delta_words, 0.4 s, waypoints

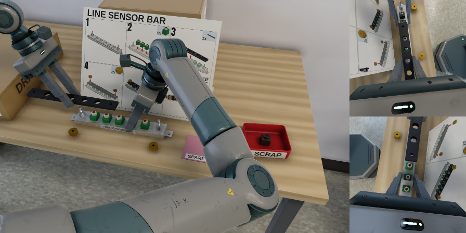R -120 568 584, -41 91 10, 22 0 97, 42. L -297 521 624, 41 91 -9, -22 0 -98, 31. Camera 604, 0 69 73, 100 -1 0

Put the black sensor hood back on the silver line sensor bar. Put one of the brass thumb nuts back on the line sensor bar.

R right 3 up 33 near 8 L right 0 close 31
